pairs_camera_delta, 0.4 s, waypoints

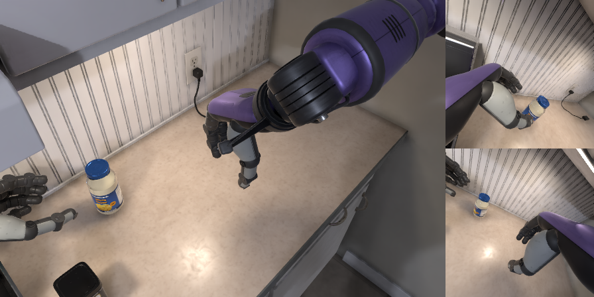R 21 33 823, -1 69 72, -48 -64 60, 81, tips 26 29 217, 37 135 220, 7 135 219, -22 136 213, -48 140 192. L -403 119 843, 60 -17 78, 74 49 -46, 103, tips 26 -17 218, 37 -147 219, 7 -147 219, -22 -148 213, -48 -152 191. Camera 851, 1 -69 -72

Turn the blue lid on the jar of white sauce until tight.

done
